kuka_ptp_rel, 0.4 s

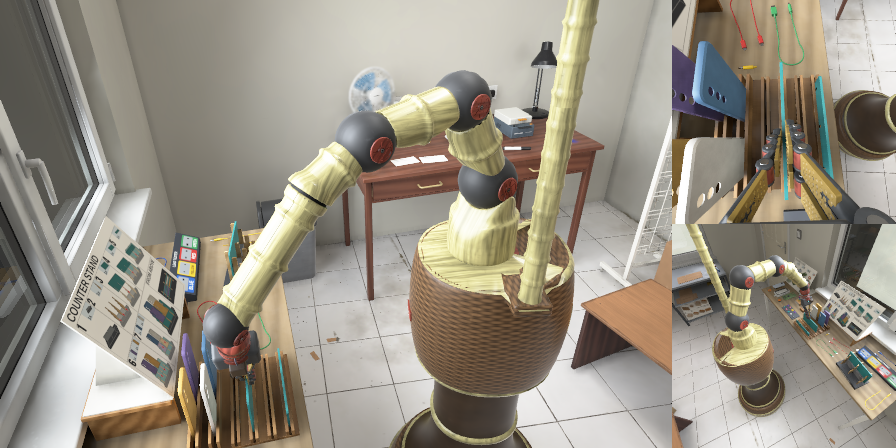R joints -32 26 61 50 -29 56 -52, 599 229 28, 9 -41 -91, -97 -23 1, 4. Torso joints 301. Base. Camera 325 1002 871, 5 -86 -51, -100 -3 -6

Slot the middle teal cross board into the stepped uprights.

PTP_REL {A1 2.24, A2 -7.75, A3 -1.36, A4 4.89, A5 0.70, A6 2.88, A7 -3.68}
GRIP(0.0)
